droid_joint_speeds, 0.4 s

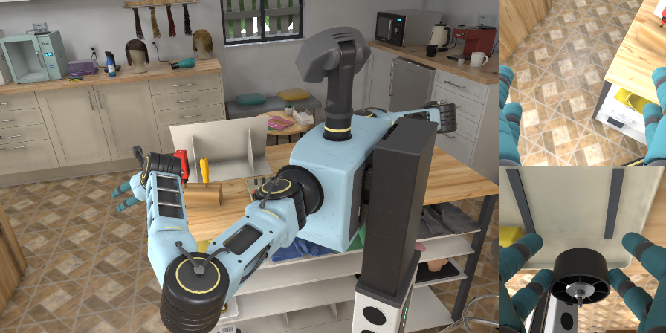R joints 90 136 -111 132 -95 85 -48, 143 -443 60, -18 18 -97, -71 -70 0, 66, tips 19 -41 131, 19 41 131, -19 30 131, -19 -35 132. L joints 80 99 -63 139 -99 52 -60, 462 277 316, 75 -25 -61, -32 -95 0, 112, tips 19 66 131, 19 -66 131, -19 -66 131, -19 66 131. Torso joints 685. Base. Camera -249 767 793, 52 -72 -46, -82 -56 -6

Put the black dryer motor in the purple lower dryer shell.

[-0.01, 0.01, 0.04, 0.02, -0.06, 0.02, 0.11, 0.41, 0.000, 0.000, 0.000, 0.000, 0.000, 0.000, 0.000, 0.000, 0.000, 0.000, 0.000, 0.000, 0.00, 0.00, 0.00, 0.00, 0.00, 0.00, 0.00, 0.00, 0.000, 0.000, 0.000, 0.000, 0.000, 0.000, 0.000, 0.000, 0.000, 0.000, 0.000, 0.000, 0.000, 0.000, 0.000, 0.000]
